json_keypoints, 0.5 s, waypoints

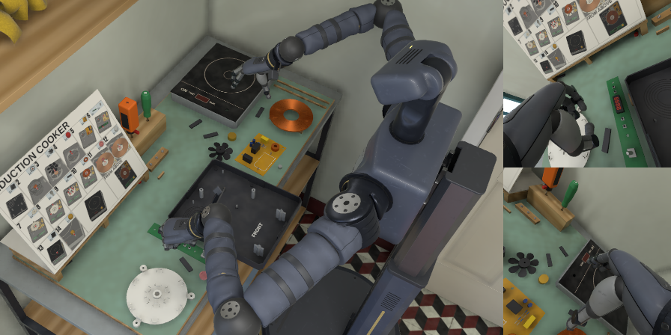R 548 -223 1023, 0 0 -100, 99 14 0, 96, tips 15 -12 123, 21 106 124, 4 106 125, -13 107 122, -28 104 102. L 470 312 923, 1 0 -100, -96 -27 -1, 13, tips 18 -27 106, 17 -66 107, 7 -44 74, -10 -40 66, -22 -40 59. Base. Camera 24 934 2253, 24 -57 -79, -87 -48 8
{"right": {"points": [548.2, -223.2, 1142.8, 490.5, -231.7, 1022.9, 605.3, -215.2, 1022.7], "thumb": [15.0, -12.1, 123.1], "index": [21.1, 105.7, 124.2], "middle": [4.0, 106.3, 125.3], "ring": [-12.5, 106.7, 121.6], "little": [-28.1, 104.4, 102.2]}, "left": {"points": [469.4, 311.5, 1043.1, 454.3, 307.4, 922.9, 486.1, 316.2, 923.2], "thumb": [17.8, -27.1, 106.4], "index": [17.3, -66.3, 107.5], "middle": [6.6, -43.8, 73.7], "ring": [-10.2, -40.2, 66.0], "little": [-21.7, -39.5, 59.3]}, "base": [0.0, 0.0, 0.000]}

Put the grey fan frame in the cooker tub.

{"right": {"points": [548.4, -223.3, 1142.6, 490.8, -231.7, 1022.8, 605.6, -215.2, 1022.5], "thumb": [14.9, -12.0, 123.1]}, "left": {"points": [416.0, 276.1, 996.0, 399.0, 276.0, 876.0, 431.8, 276.1, 875.9], "thumb": [17.7, -27.3, 106.3], "index": [17.2, -66.2, 107.5], "middle": [6.6, -43.8, 73.3], "ring": [-10.2, -40.1, 65.9], "little": [-21.6, -39.6, 59.1]}}
